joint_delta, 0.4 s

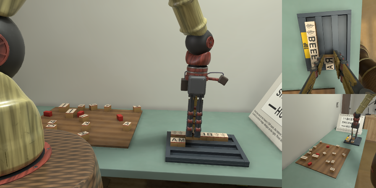R joints 57 21 33 89 1 37 -131, 340 -474 77, 0 2 -100, -96 29 0, 33. Torso joints 231. Base. Camera -392 -195 386, 96 -14 -25, -14 -99 0

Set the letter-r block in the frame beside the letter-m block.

R501504499496492499491491 B500500500
